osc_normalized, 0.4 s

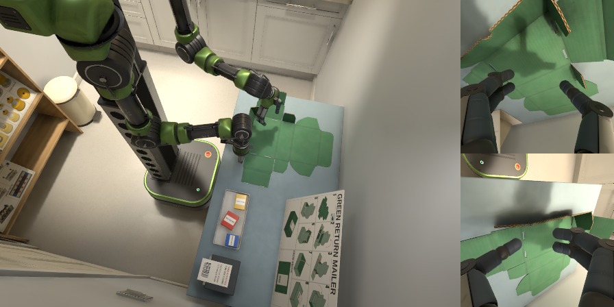R 420 -92 1002, 1 49 -87, -8 87 49, 44, tips 0 -31 130, 12 30 131, -12 30 131. L 508 63 1015, 16 -17 -97, 60 80 -4, 73, tips 0 46 145, 12 -44 147, -12 -44 146. Base. Camera 476 -634 2105, -8 40 -91, 97 22 1

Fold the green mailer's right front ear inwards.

[-0.057, 0.051, -0.261, 0.078, 0.031, -0.036, 0.29, 0.000, 0.000, 0.000, 0.000, 0.000, 0.000, 0.000, 0.000, 0.000, -0.002, -0.023, -0.400, -0.002, -0.013, -0.068, -0.15, 0.000, 0.000, 0.000, 0.000, 0.000, 0.000, 0.000, 0.000, 0.000, 0.000, 0.000, 0.000]
